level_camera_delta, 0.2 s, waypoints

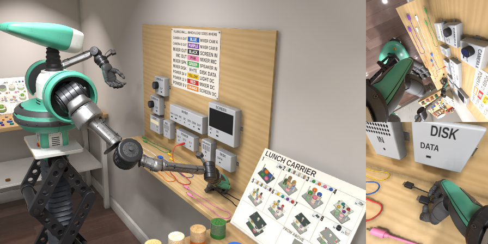R 139 739 1484, -26 86 45, 85 -1 52, 16, tips 17 25 106, 17 68 108, 6 44 74, -10 40 66, -21 39 59. L -315 329 1940, 77 21 -60, 5 -96 -27, 20, tips 15 -29 124, 21 -64 125, 4 -65 125, -12 -65 122, -28 -67 109. Base. Camera 737, 0 28 96, 100 -1 0

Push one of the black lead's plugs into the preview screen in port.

R499504500500500501493t500505500i500495500m500500499r500500500l500500500 L501500500500500500501t500500500i500500500m500500500r500500500l500500500 B500500500
